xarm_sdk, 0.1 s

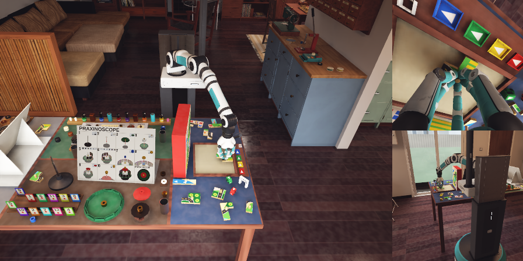R 712 311 814, 5 -1 -100, 91 -41 5, 6, tips 0 -11 146, 11 -4 146, 6 9 146, -6 9 146, -11 -4 146. Base. Camera 1865 97 1880, -80 3 -60, 2 100 2
arm.set_servo_cartesian([712.0, 310.7, 813.9, 177.3, -0.4, 65.7])
arm.set_gripper_position(32)
arm.move_thumb(0.0, -11.4, 146.0)
arm.move_index(10.5, -3.8, 146.1)
arm.move_middle(6.4, 8.7, 145.8)
arm.move_ring(-6.4, 8.6, 145.9)
arm.move_little(-10.6, -3.7, 146.1)
base.move(0.0, 0.0, 0.0)

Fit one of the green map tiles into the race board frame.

arm.set_servo_cartesian([712.1, 311.3, 811.5, 177.3, -0.4, 65.7])
arm.set_gripper_position(0)
arm.move_thumb(0.0, 0.5, 138.7)
arm.move_index(-7.4, 1.5, 134.1)
arm.move_middle(-2.9, -4.1, 135.8)
arm.move_ring(3.6, -6.2, 134.1)
arm.move_little(6.5, 2.0, 135.1)
base.move(0.0, -0.1, 0.0)
